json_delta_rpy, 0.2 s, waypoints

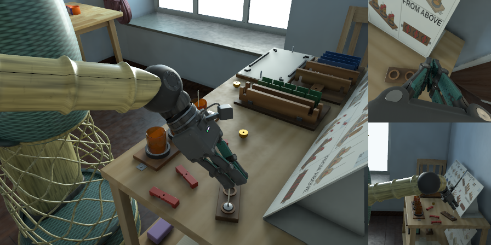R 804 -83 912, 63 12 -77, 19 -98 0, 2. Camera 954 -481 1343, -45 68 -57, 85 53 -4

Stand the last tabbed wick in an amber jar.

{"arm": {"position": {"x": -17.4, "y": 5.9, "z": 22.7}, "rotation": {"roll": 0.0, "pitch": 0.0, "yaw": -1.0}, "grip": 0.00}}
